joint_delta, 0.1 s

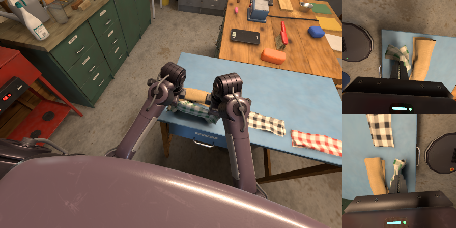R joints 13 -3 -22 108 -7 -110 -61, 491 -68 994, 20 0 -98, -98 1 -20, 2. L joints 11 0 -20 110 0 -109 -70, 493 102 993, 20 0 -98, 98 0 20, 2. Torso joints 821. Base. Camera 121 18 1517, 50 14 -86, 27 -96 0

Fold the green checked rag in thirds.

R480501500501500503500498 L479502497502500502503498 B500500500
